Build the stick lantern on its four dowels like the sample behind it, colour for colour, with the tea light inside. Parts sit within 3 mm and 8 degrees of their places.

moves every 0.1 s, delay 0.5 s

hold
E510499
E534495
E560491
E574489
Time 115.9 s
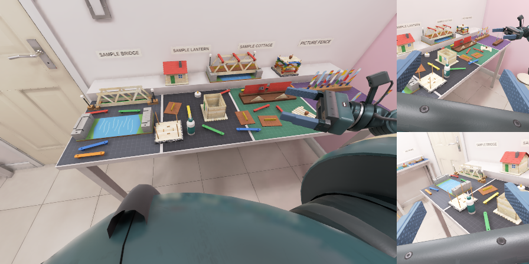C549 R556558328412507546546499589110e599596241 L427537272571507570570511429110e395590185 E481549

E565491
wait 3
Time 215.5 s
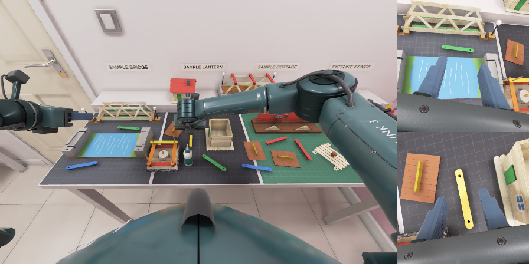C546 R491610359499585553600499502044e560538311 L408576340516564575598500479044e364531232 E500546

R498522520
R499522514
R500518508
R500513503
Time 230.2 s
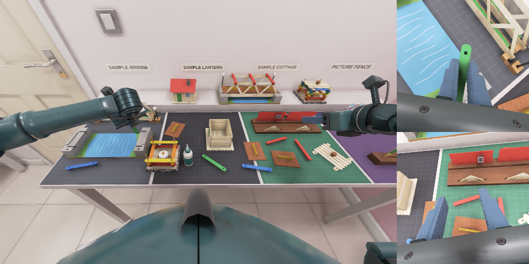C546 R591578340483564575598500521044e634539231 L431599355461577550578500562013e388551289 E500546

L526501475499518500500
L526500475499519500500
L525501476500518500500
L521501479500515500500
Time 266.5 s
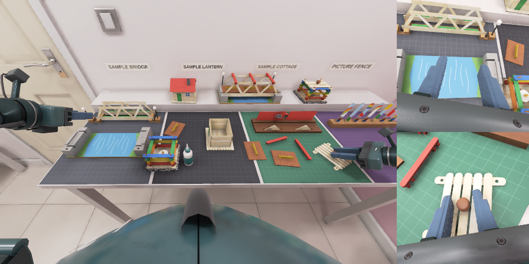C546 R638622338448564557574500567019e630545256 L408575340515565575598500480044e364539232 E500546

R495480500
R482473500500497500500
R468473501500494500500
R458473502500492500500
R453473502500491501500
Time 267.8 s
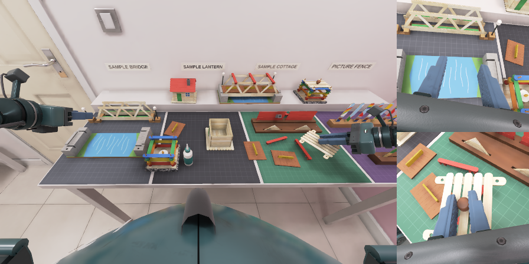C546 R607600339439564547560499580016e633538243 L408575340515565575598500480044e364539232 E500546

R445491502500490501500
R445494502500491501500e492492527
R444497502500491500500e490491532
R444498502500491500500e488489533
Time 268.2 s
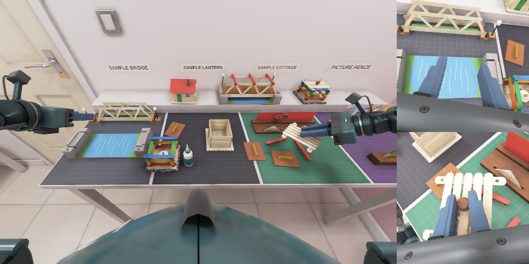C546 R586592339434564538550499587016e632537247 L408576340515565575598500480044e364539232 E500546

R444500501500491500500
R445499502500492500500
R444499502501491500500
R445500501501491501500
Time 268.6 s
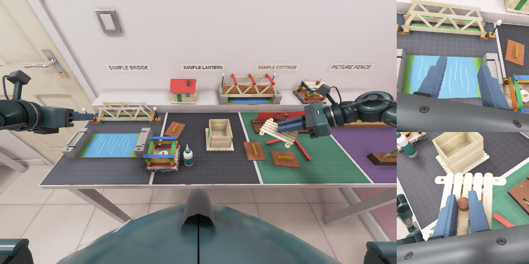C546 R562588340429564529537500593016e629534258 L408576340515565575598501480044e364539232 E500546

R445500501500491501500
R444500502500492500500e468495538
R444499502500492500500e464493537
R445499501500491500500
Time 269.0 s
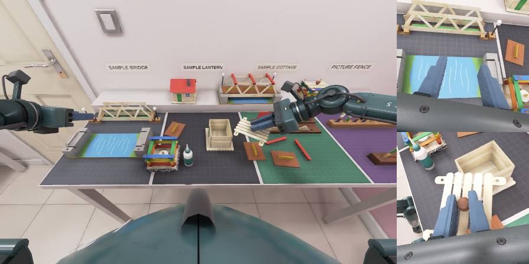C546 R539588340426564519525500597016e622531274 L408576340515565575598501480044e364539232 E500546

R445500501501491500500
R445500501501491500500
R445500501500491500500
R445499502500492501500
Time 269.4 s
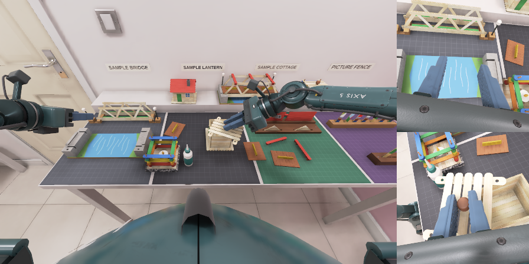C546 R515588341424564509512500599016e609529290 L408576340515565575598501480044e364539232 E500546

R446500502500492501500
R447501501500491500500
R453510500500491500500e452512513
R463518500501492500500
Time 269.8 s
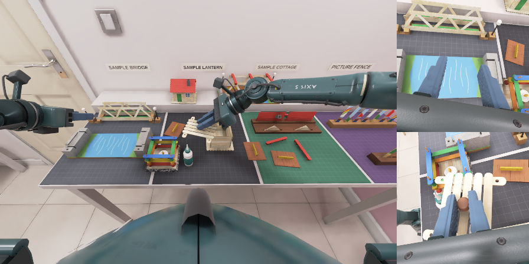C546 R492588341423564499498499600016e591530302 L408576340515565575598501480044e364539232 E500546

R478522500501493500500
R491519500500495500500
R499511500
R500504500
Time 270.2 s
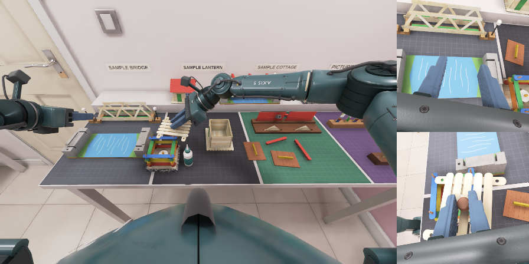C546 R469588342424564488485500599016e571535310 L408576340515565575598501480044e364539232 E500546

hold
hold
R500501490500499500500
R500502481
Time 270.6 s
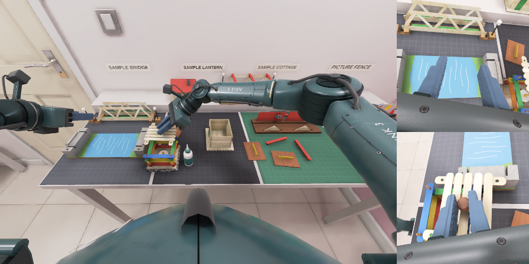C546 R461596342425564482476500597016e563542311 L408576340515565575598500480044e364539232 E500546

R500503478500498500500
R500504482
R500506488
R500506495500499500500
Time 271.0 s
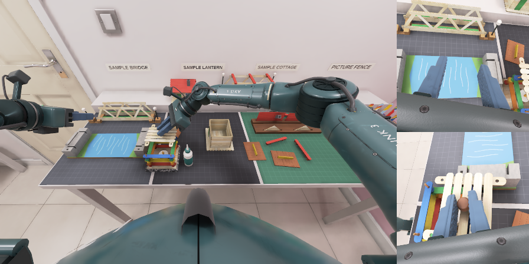C546 R461597341425564482476500597016e563542311 L408576340515565575598500480044e364539232 E500546

R500506499
R499505500
hold
R500501500
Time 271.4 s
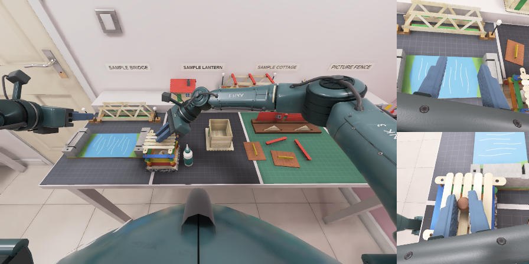C546 R461598333426564480474499597016e566541311 L408576340515565575598500480044e364539232 E500546

hold
hold
R500504500
R500507500
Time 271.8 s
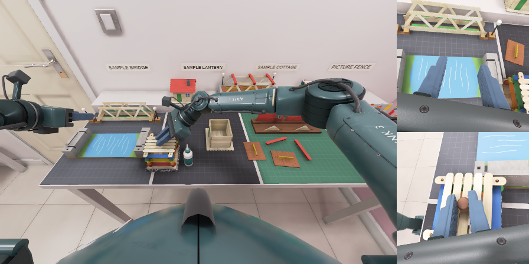C546 R461601332426564480473500596016e566542311 L408576340515565575598500480044e364539232 E500546

hold
R500502500500500500510
hold
hold
hold
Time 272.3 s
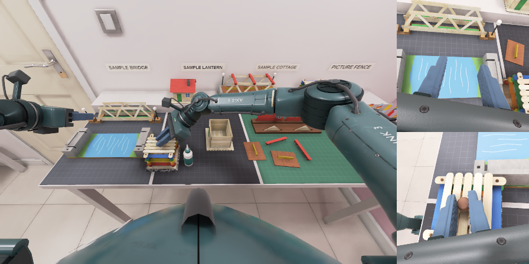C546 R461602332426564480473499596016e566543311 L408576340515565575598500480044e364539232 E500546

hold
hold
R501490500
R503479501500500500518
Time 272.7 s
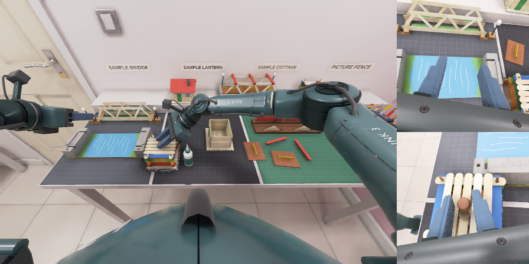C546 R461603332426564480473499596026e566544311 L408576340515565575598500480044e364539232 E500546

R512470504
R523467506
R531466508
R532467509e526480493
R531469508
R528473507
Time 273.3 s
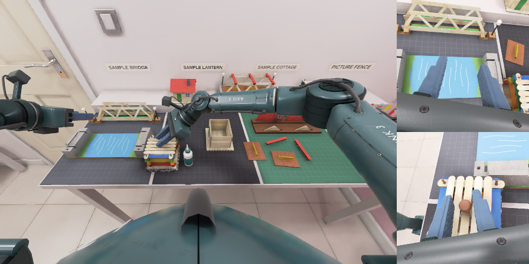C546 R462597333426564480473499596035e568539310 L408576340515565575598500480044e364539232 E500546

R521479506
R513487504
R506493502
hold
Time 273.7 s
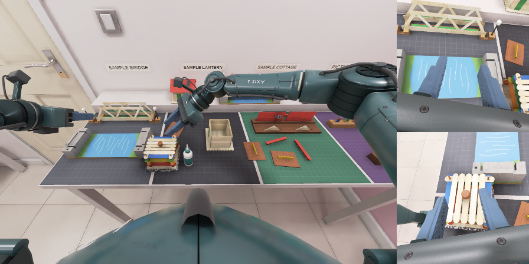C546 R474583336426564480473499596044e579531308 L408576340515565575598500480044e364539232 E500546

hold
hold
hold
hold
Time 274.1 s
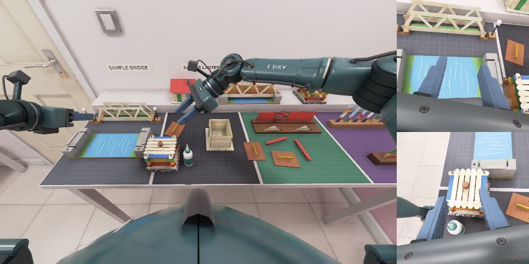C546 R482575338426564480473499596044e584529306 L408576340515565575598500480044e364539232 E500546

hold
hold
hold
hold
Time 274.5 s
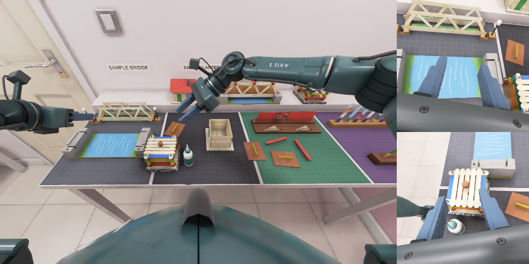C546 R483575338426564480473499596044e584529306 L408576340515565575598500480044e364539232 E500546

hold
hold
hold
hold
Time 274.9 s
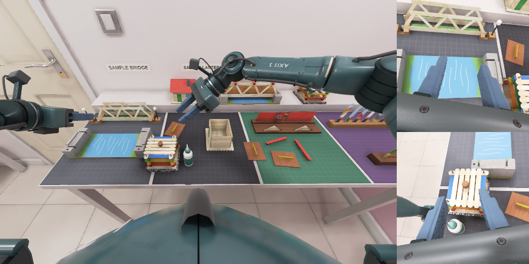C546 R483575338426564480473499596044e584529306 L408576340515565575598500480044e364539232 E500546

done
